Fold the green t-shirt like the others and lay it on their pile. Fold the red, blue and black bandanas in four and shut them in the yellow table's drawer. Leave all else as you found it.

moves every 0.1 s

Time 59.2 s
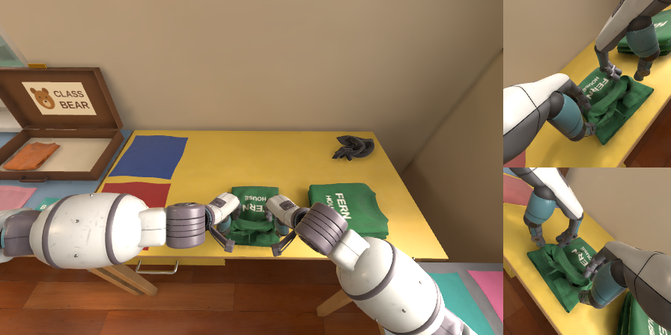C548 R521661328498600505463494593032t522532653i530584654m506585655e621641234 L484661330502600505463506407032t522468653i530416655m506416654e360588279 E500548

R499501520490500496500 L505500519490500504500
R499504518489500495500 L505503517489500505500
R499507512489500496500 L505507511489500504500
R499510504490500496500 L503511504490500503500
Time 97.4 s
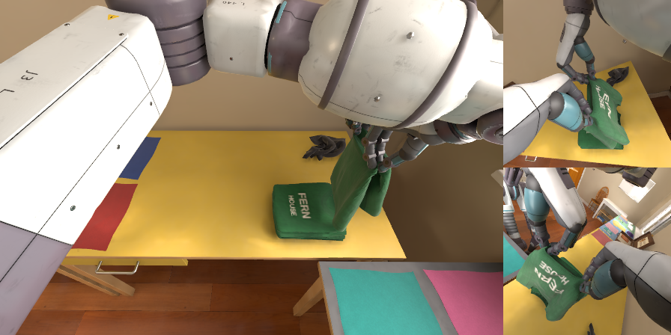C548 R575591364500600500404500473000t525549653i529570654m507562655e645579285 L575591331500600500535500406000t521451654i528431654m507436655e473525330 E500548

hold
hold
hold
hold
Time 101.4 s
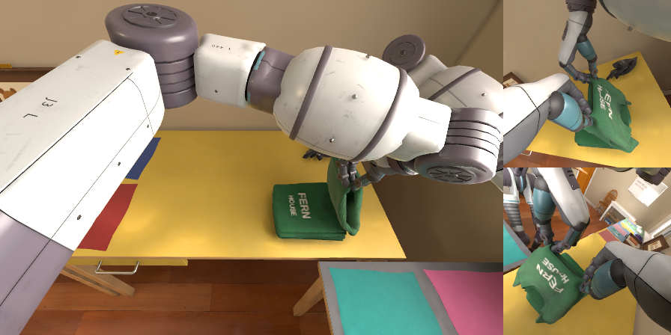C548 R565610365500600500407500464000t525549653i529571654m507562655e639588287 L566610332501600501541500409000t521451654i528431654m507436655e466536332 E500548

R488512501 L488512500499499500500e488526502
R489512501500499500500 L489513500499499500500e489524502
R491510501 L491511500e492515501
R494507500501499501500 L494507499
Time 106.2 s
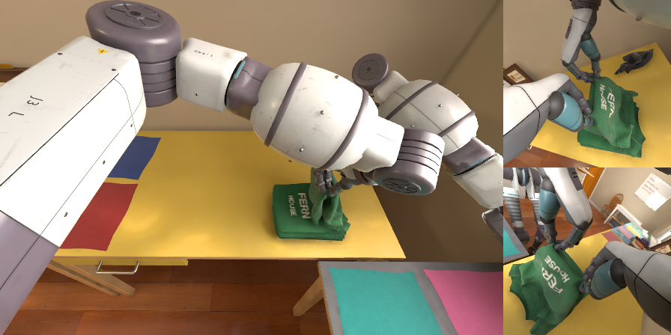C548 R554621367500600500410500457000t525549653i529571654m507562655e632593292 L554621335500600501547501412000t521451654i528431654m507436655e459536333 E500548

R486518498500499500500 L486518497499499500500
R486518499500499500500 L486518497499499500500
R486517499 L487518497500499500500e492508501
R486517499501499500500 L487518497
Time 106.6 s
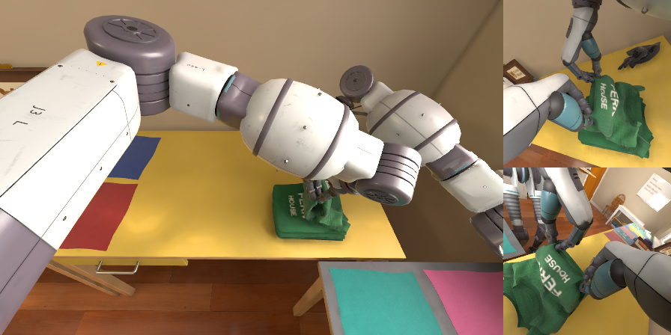C548 R549628366500600499410500456000t525549653i529571654m507562655e629596292 L549628334500600500549500413000t521451654i528431654m507435655e456540334 E500548

R487518499501498500500 L487518497500499500500
R487518499 L486518497499499500500
R486518499500499500500 L486519498499499500500
R486518499500499500500 L486518498499499500500
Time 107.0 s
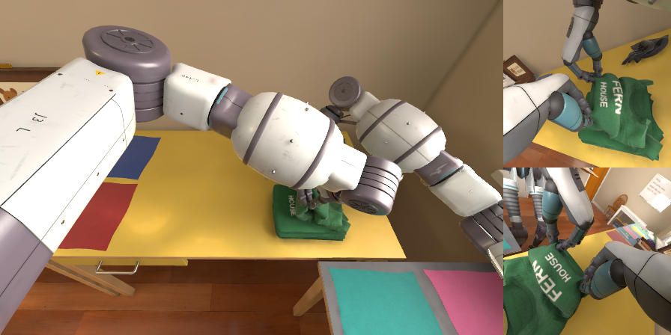C548 R544635365500600500411500454000t525549653i529571654m507562655e626600292 L544635333500600500551500414000t521451654i528431654m507435655e452544334 E500548

R486517499 L487518497e492508500
R487517499500499500500 L487517497500499500500
R487517499 L486517498500499500500
R486517499501498500500 L485518498e486520499
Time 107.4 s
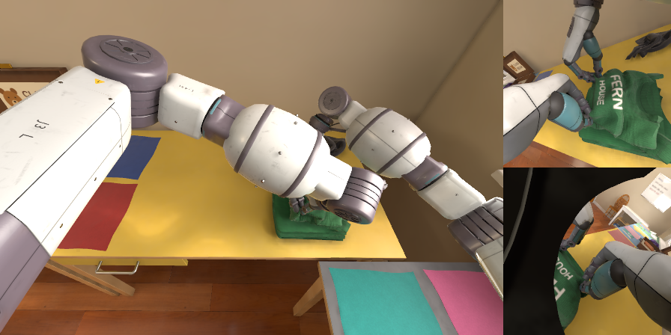C548 R538642365500600499412500453000t525549653i529571654m507562655e622603293 L539642332500600501552500415000t521451654i528431654m507435655e449547334 E500548

R485517499 L485518498499499500500e484520499
R485516500500498500500 L485518497499498500500
R486516500i500478491 L486516498
R487516500500499500500 L487517497500499500500
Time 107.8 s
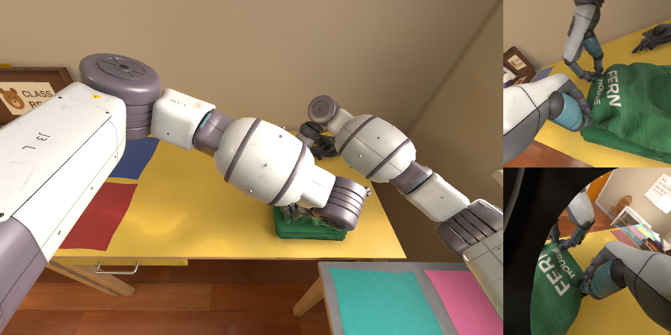C548 R533649364500600499413500451000t525549653i529571654m507562655e618606294 L533649332500600500554500416000t520451654i528431654m507435655e444553333 E500548

R490513499501499500500 L489513498
R493507500e497500501 L491509498
R496503500 L495505499499500500500
hold
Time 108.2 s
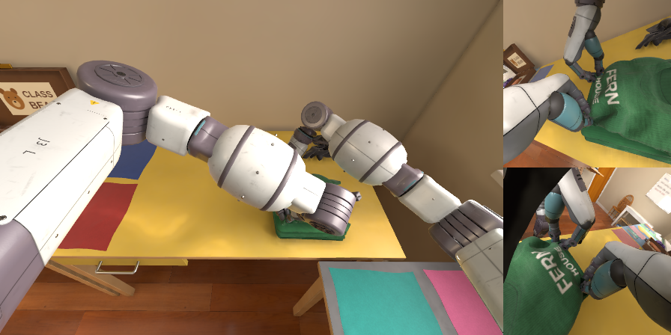C548 R529653364501600500413501450000t525549653i529571654m507562655e616608295 L530652332500600501555500416000t521451654i528431654m507435655e442556333 E500548

hold
hold
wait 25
R497499500500499501500 L496500498500499500500
R494497500500498501500 L493498497
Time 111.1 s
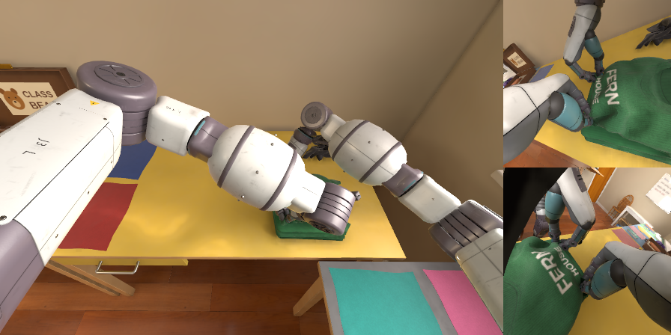C548 R529653364500600500414500450000t525549653i529571654m507562655e616608295 L529652332500600501555500417000t521451654i528431654m507435655e441556333 E500548

R491496501500498500500 L491498497499498500500
R490496501500498500500 L491498498499498500500
R491498501500498500500 L491499498499498500500
R492500500500497500500 L491500498
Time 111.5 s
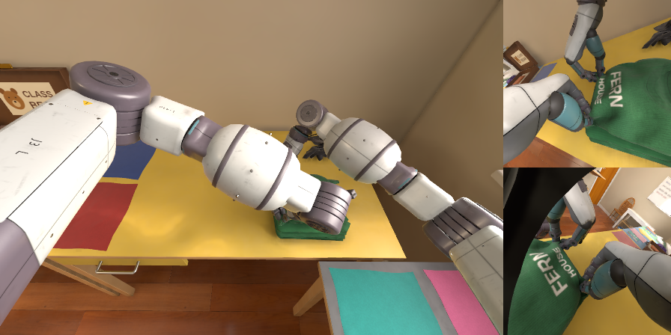C548 R526652364500600500415500447000t525549653i529571654m507562655e614608296 L526651331500600501558500418000t521451654i528431654m507435655e439556333 E500548

R492501500500497500500 L491502497499499500500e493499500
R492502500 L491503497
R493502500500498500500 L492503498499499500500
L495502499
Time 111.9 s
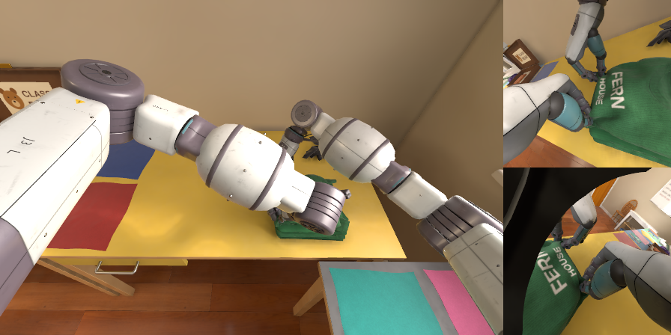C548 R523652364500600500417500444000t525549653i529571655m507562655e611608298 L523651331501600500559500419000t521451654i528431654m507435655e436555332 E500548

R498500501 L497502498
hold
hold
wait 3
R508494501501501500500 L507495499500501500500
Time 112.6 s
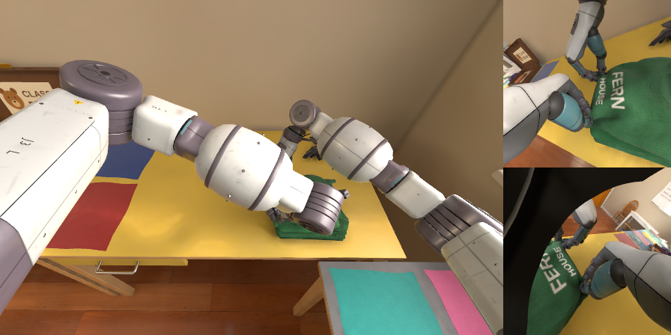C548 R522652364500600500417500444000t525549653i529571655m507562655e610608298 L522652331500600500559500419000t521451654i528431654m507435655e436555332 E500548

R515488501501502500500 L514489500500502500500
R520484501500503500500 L519485500
R520485501500503500500 L520485499499503500500e513490502
R520484502500503500500 L519485500
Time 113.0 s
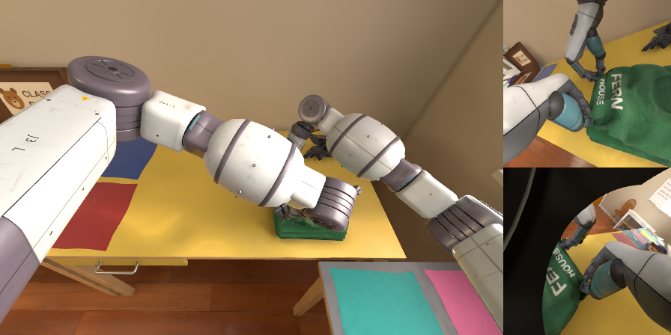C548 R528647364500600500416500446000t525549653i529571655m507562655e615606296 L529647331500600501557500418000t521451654i528431654m507435655e441553333 E500548

R519483502 L518484501499503500500
R518484502500502500500 L517484500
R518484502500503500500 L517484500500503500500
R518483502500503500500 L517483500
